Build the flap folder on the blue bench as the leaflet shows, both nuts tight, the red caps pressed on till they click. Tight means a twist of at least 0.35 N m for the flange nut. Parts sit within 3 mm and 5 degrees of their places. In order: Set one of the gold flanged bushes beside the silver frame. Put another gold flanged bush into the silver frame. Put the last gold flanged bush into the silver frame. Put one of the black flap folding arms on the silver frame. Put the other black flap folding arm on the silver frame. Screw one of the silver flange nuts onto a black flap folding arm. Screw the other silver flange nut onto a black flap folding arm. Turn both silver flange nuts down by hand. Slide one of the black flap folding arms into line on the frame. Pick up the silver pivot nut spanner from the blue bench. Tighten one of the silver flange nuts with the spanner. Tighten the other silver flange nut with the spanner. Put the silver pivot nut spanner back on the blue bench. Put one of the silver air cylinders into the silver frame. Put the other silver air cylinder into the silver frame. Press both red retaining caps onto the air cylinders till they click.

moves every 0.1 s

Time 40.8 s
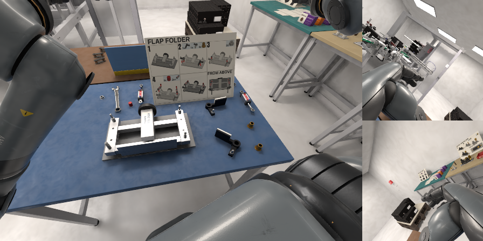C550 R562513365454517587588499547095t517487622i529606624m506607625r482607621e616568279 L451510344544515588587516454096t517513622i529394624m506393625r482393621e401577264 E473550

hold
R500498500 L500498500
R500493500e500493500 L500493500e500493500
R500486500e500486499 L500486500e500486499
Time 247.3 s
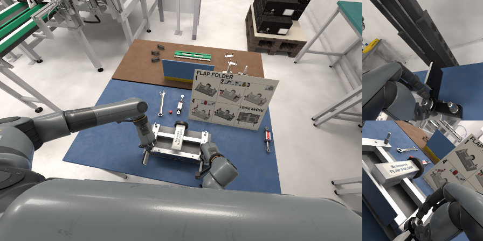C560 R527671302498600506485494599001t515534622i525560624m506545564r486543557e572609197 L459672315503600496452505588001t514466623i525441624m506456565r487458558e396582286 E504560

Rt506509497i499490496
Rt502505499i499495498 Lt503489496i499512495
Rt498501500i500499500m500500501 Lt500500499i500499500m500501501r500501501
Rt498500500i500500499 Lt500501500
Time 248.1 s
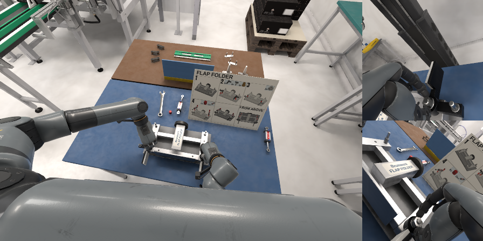C560 R527671302499600506485494599005t515531623i525563625m506545564r486543557e572608197 L459672315502600496452505588006t514469622i525437625m506456565r487458558e396582286 E504560

hold
R499500501501488500500t500498501m500499504r500499503 L500500500500489500500t501502501i500499500m500500503r500501503
R498500502501466500500t501498501m500500506r500499505 L499500500500469500500t502502501i500499500m500500506r500501505
R499500502500452500500m500500506r500499505 L499500501500455500500i500499500m500500506r500501505e474490471
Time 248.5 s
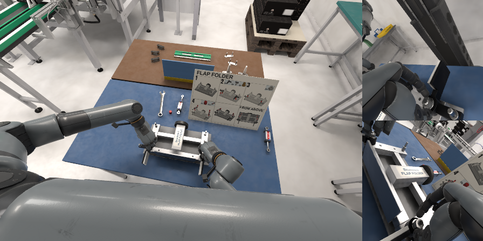C560 R527671302497600507454493589009t515528623i525564624m506544569r487541560e585607203 L459672315503600497429504570009t516472623i525436625m506456570r487459562e393581283 E504560

R501499502499450501500t501499501m500500505r500499505 L499500501500452500500m500500505r500501505
R501499502499452501500i500501500m500499504r500499504 L499500501500454499500m500500504
R501500502499456500500t501500500 L498500500500458499500t501500500r500500502
R501500501499460500500e528457577 L496500500501461500500
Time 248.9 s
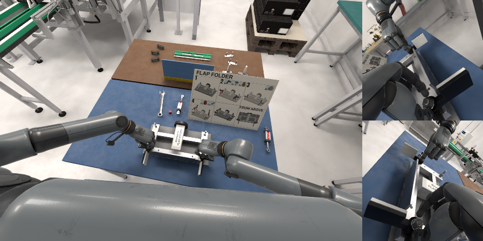C560 R525671302494600504411493546009t516528624i525565624m506543573r487540565e613592238 L458672315504600499402504518010t516472623i525435625m506456574r487460566e382576269 E504560

R501499501499461500500m500500501r500500501e513462570 L497500499501462500500e488495469
R500499500499461500500r500500501 L499500498501463499500e493509458
R500499501499461500500r500500501 L501499498501463499500e500524445
R500499500499460500500m500500501r500500501e485490544 L502499498501462499500
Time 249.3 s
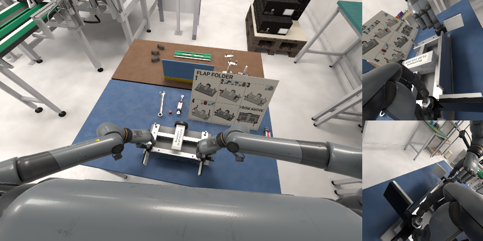C560 R526672302494600501402495483010t517528623i525566625m506543574r487540566e616578264 L458672315504600502410504457010t517472623i525435625m506456575r487460566e380580252 E504560

R498499499498458500500 L501499498501460499500
R498498499498463501500 L498499498501465500500
R499498500499480501500 L497500499501480501500
R500500500499494500500 L499501500501493501500
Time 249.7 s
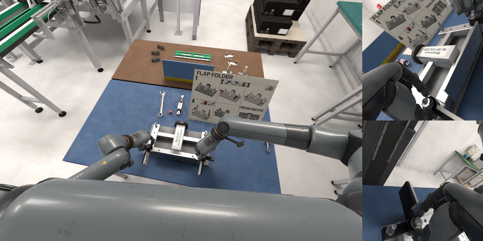C560 R526672302494600498416494445010t517528623i525565624m506543575r487540566e609579276 L458672315503600504433505426010t517473623i525435625m506456575r487460566e391595228 E504560

L500501501
hold
hold
Rt500501500 Lt500499500i500502500
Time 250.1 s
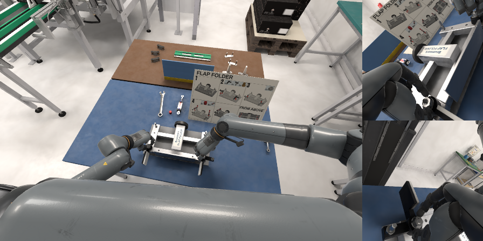C560 R526672302494600498417494445010t517528623i525565624m506543575r487540566e609579276 L458672315503600504434505425010t517472623i525435625m506456575r487460566e392595227 E504560

Rt500504500i500497500 Lt500495500i500505500
hold
Rt500504500i500497500 Lt500496500i500505500
Rt500503500i500501500 Li500504499
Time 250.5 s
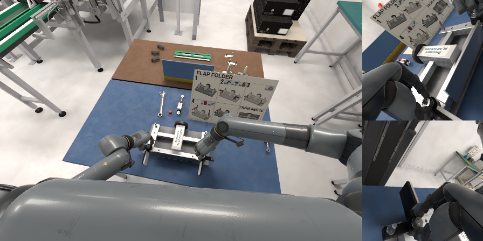C560 R526672302494600498417494445005t517532623i525563625m506543575r487540566e609579276 L458672315503600504434505425005t517469624i525439625m506456575r487460566e392595227 E504560

Rt500503500 Lt501488496i499513495m500500498r500500498
Rt500506498i499493498m500500499 Lt502478492i498521491m500500497r500500497
Rt502515495i499483495m500500497r500500497 Lt503475490i498524488m500500497r500500497
R500500500500501500500t502516494i499482494 L499500500500502500500t504475491i498524489m500500497r500500497
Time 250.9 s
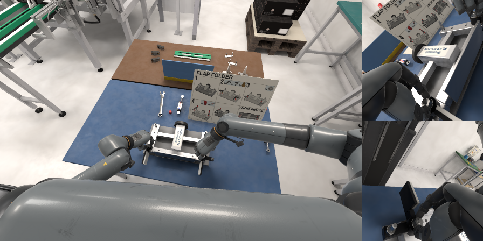C560 R526672302494600498417494445001t516534623i525562624m506543573r487540565e609579276 L458672315503600504433505426001t514466623i525441624m506456572r487460563e392595227 E504560

R500499500500515500500t503516495m500500497r500500497 L501499501500515500500t506476491m500500497r500500497
R501498501500533499500t503516494i498483493m500500497r500500497 L502499502500532500500i498524489m500500497r500500497e465463561
R501499501501540500500t504518494i498482493m500500497r500500497 L501499502500538500500m500500497r500500497
R502499501501539501500t505520492i499479491m500500497r500500497 L499499502500536500500
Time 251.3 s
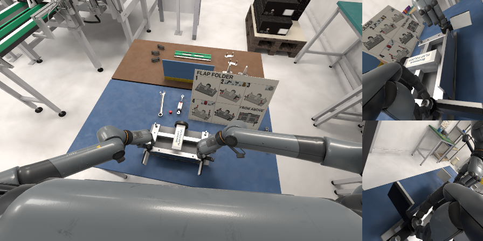C560 R527672302494600500401494488001t515535623i525561624m506544569r487540561e615578268 L459672315504600503408505461001t513467623i524442624m506456568r487460559e382583247 E504560

R502498501501538501500t505521492i498478491m500500497r500500497 L499500502500536500500t509475490i498522489m500500497r500499498
R501499500500538501500t505522491i498477490m500500497 L499500503500537500500e504484546
R500499500500538501500m500500497r500501498 L500499502499538500500m500500497r500499498
R499498500501540500500t506522491r500501498e480544419 L501499502499539499500
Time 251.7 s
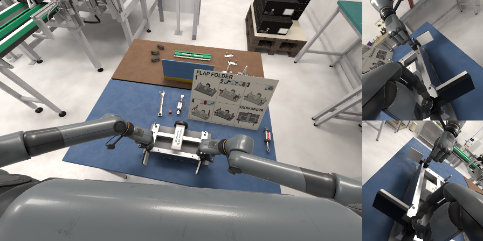C560 R526671302493600502407493536000t514536622i525561624m506544566r487541558e616586246 L458672315504600501400504508001t514466623i525441625m506456565r487458557e381574268 E504560

R499498500501542500500t507522491m500501498 L501499502499540499500
R500499500501544500500 L502499501500542500500
R501499500501545499500t509523491m500501499r500502499 L502499501500543500500
R501499499501546499500 L502499501500543500500
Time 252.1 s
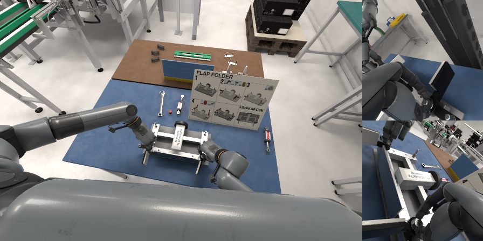C560 R527671302496600505455493589001t514534623i525559624m506545564r486543556e596604211 L459672315504600497428505569001t515466623i525441625m506456564r487458557e389580279 E504560

R501499499501543499500 L502499501500540500500
R501499499500527499500 L502499501500526500500
R501499500500510499500
L502499501500502501500t508476491i498524488m500499500r500499500
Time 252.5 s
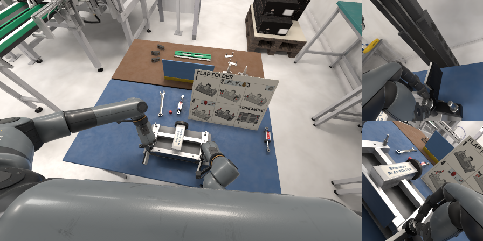C560 R528670303498600507486493599000t516540621i524555623m506545564r486543556e572608197 L459672315503600496452505588001t515466623i525441625m506456564r487458557e396582286 E504560

Rt504516494i499485493 L502499501
hold
Rr500499501 Lt505485495i499515494
Rt502506497i500493496m500499504r500498504 Lt501497499i500503499
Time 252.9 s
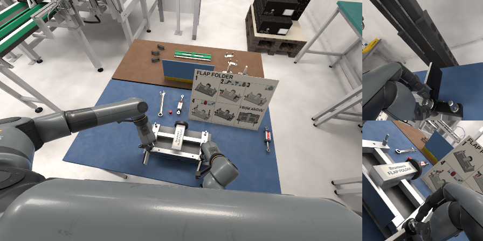C560 R528670303498600507486493599000t517540621i524555623m506545564r486543557e572608196 L459672315502600496453505588002t515467623i525441625m506455564r486457557e396582286 E504560

Rt501494501i501505501m500499508r500498507 Lt500501500i500499500
Rt500488502i501510502m500501508r500500507 Lt500501500i500499500
Rt500486503i501511503m500500506r500500506 Lt500502500i500499500
Rt500485503i501508502m500500504r500499504 Lt500502500i500498500
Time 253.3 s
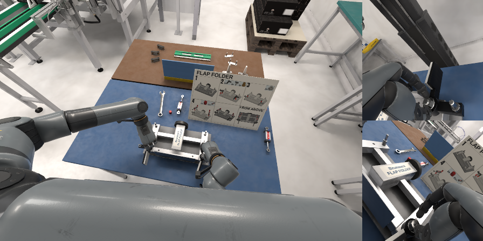C560 R528670302498600507486493599006t517531623i525565625m506544573r487541565e572608196 L459672315502600496453505588006t515469623i525438625m506455564r486457557e396582286 E504560

Rt500486502i500502500 Lt500503500i500497500
Rt500496501
Rt500502500 Lt500502500m500501502r500501502
Rt500504500 Lt501501500m500501505r500501505
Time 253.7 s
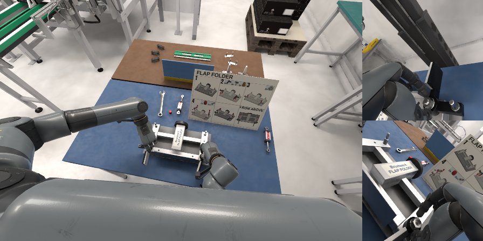C560 R528671302498600507486493599014t517524624i525565625m506544575r487540567e571608196 L459672315502600496453505588010t515472623i525435625m506455564r487458557e396582286 E504560

R500500500500491500500 L500500500500492500500m500500506r500501505
R499500501500471500500 L499500500500473500500m500500506r500501506e484493485
R499500502500455500500 L499500501500457500500t501500501m500500506r500501505
R499500502500450500500 L499500501500452500500r500501504
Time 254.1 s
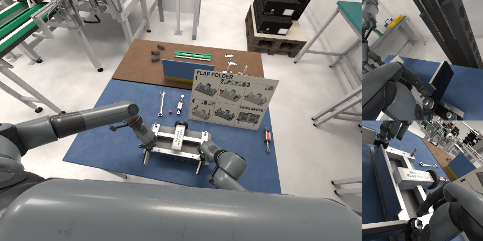C560 R526671302497600506442493581011t517527624i525565625m506544575r487540567e592605208 L459672316503600498419504559010t516472624i525435625m506456573r487460565e390580280 E504560

R500500502499451501500 L499500501500453500500t501500500
R501500501499456501500 L498500500500458499500m500500501
R501499501499460500500 L497500500501462499500
R500499501499461500500 L497501499501463500500
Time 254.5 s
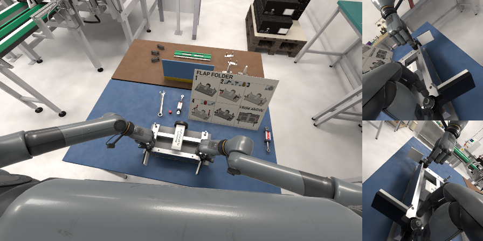C560 R526671302494600504405493530011t517527624i525565625m506544575r487540567e616588243 L458672316504600500400504501010t517472623i525435625m506456575r487460566e382575267 E504560

R501500501499462500500 L499500498501463499500e491503464
R501500501499462500500 L501500498501463499500e498521449
R500499500499461500500 L502499497501463499500e508535435
R498498499498458500500 L501499497501461499500
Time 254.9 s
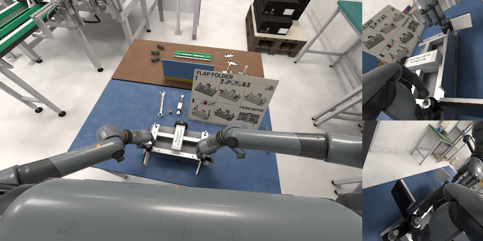C560 R527672302494600501404495473011t517527624i525566625m506544575r487540567e615575270 L458672315504600502414505449010t517473623i525435625m506456575r487460566e381582248 E504560

R497498498498459500500 L498499498501461500500
R498498499499474501500 L496500499501475501500
Ri500499500 L498501500501490501500
hold
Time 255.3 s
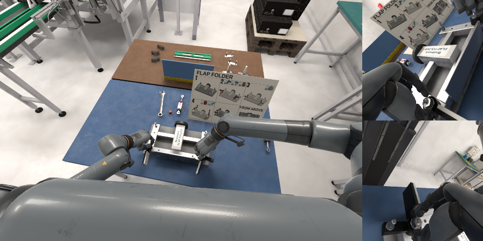C560 R526671302494600499417494445011t517527624i525565625m506544575r487540567e609576279 L457672315503600504434505425010t517473623i525435625m506456575r487460566e391595227 E504560

hold
hold
hold
R500501499
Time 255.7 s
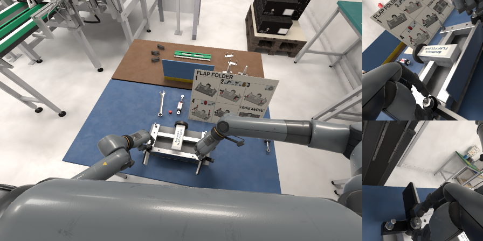C560 R526671302494600498417494445011t517527624i525565625m506544575r487540567e609576279 L457672315503600505434505425010t517473623i525435625m506456575r487460566e392595227 E504560

hold
R500501500
hold
hold
Rt500504499i500498500 Lt500498500i500504500
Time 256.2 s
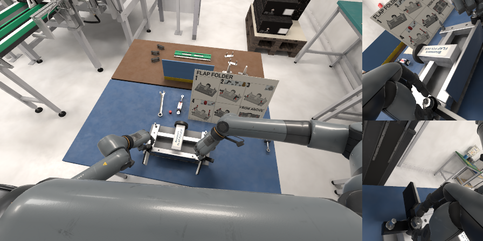C560 R526672302494600498417494445011t517527624i525565625m506544575r487540567e609576279 L457672315503600505434505425010t517473623i525435625m506456575r487460566e392595226 E504560

Rt500506499i500496500 Lt500495500i499506500
Ri500495500 Li500506500
Rt500504500i500501500 Lt500496500i500501499
Ri500501500 Lt500498499i499506498
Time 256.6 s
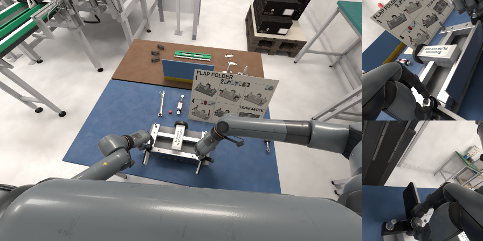C560 R526672302494600498417494445005t517532623i525564625m506544575r487540567e609576279 L457672315503600505434505425005t517469624i525439625m506456575r487460566e391595227 E504560

R500500500500500499500t500502499i499493498 Lt501490497i499513496m500500498r500500498
R500500500t501508497i499486496m500500497r500500497 Lt502483494i498520492m500500497r500500497
Rt501506498i499488497 Lt502480493i498522491m500500497r500500497
R501500500500503500500t501508498i499489497m500500497r500500497 L500500500500503500500m500500497r500500497
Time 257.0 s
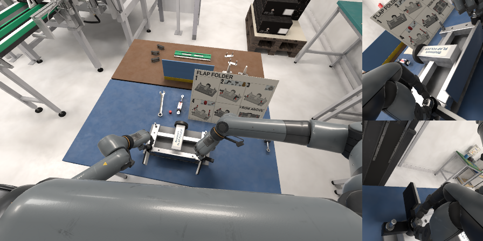C560 R526672302494600498416494446002t516533623i525561625m506544572r487540564e609576279 L458672315503600505433506426002t515467623i525441625m506456571r487460563e392595227 E504560

R501500501500518500500t502510498i499488496m500500497r500500497 L502500500500519500500t504481494m500500497r500500497
R502501501500535500500t503512497i499486495m500500497r500500497 L502500501500534500500m500500497r500500497
R503501501500540500500t503514496i499484494m500500497r500500497 L500500501500538500500t507480493m500500497r500500497e470450578
R503500501500539500500t503516494i498482493m500500497r500500497 L499500502499537500500e486458570
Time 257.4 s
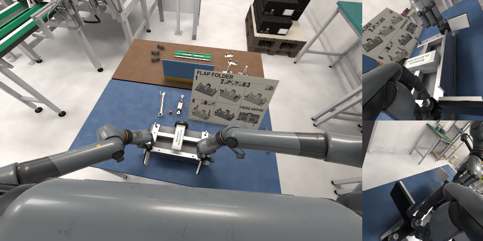C560 R527672302495600500401495490001t516534623i525561625m506544568r487540560e615574271 L459672315504600503407505464002t514468623i524442625m506456568r487460559e381581250 E504560

R502500500501538501500t503517494i498480492m500500497e513517452 L499500502499535501500i498518492m500500497r500499498
R501500500501537501500t504517494m500500497r500501498 L499500501499535501500
R501500499501537501500m500500497r500501498 L500500501499536500500
R500500499501539500500m500501498 L501500501499538499500i498521491m500499498r500499499
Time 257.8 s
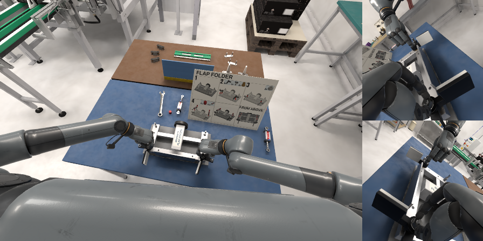C560 R526671302494600502410493544001t515534623i525560625m506544564r487541558e617586247 L458672315504600500401504516002t515467623i525441625m506456565r487459558e381574268 E504560

R500499499501541500500 L501500501500539499500
R500499499501543500500r500501499 L501500501500541500500
R501500499501545500500 L502500501500543500500
R501500498501546499500t507518493i499482492 L502500501500543500500t506481494r500499499
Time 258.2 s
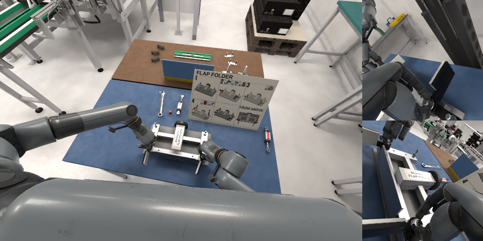C560 R527671302496600505454493589001t514534623i525559625m506545564r486542556e598603214 L459672315504600498428505570002t515467623i525441625m506455564r487458557e389580279 E504560

R501500498501543499500 L501499501500540500500
R501500499500527499500 L501499501500526501500
R501499499500510499500
hold
